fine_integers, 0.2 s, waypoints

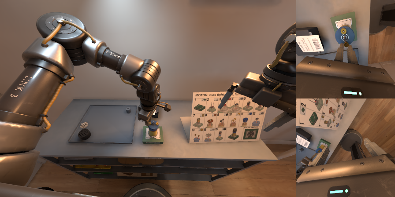R 359 -267 340, 0 0 -100, -64 -77 0, 110. L 432 41 145, 0 1 -100, -94 34 0, 13. Base. Camera 133 9 588, 73 8 -67, 11 -99 0
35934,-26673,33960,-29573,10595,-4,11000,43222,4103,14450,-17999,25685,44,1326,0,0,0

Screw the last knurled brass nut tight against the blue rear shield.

35928,-26713,33888,-29570,10593,-2,11000,43170,3982,14427,-15250,27515,-24,0,-5,0,-2
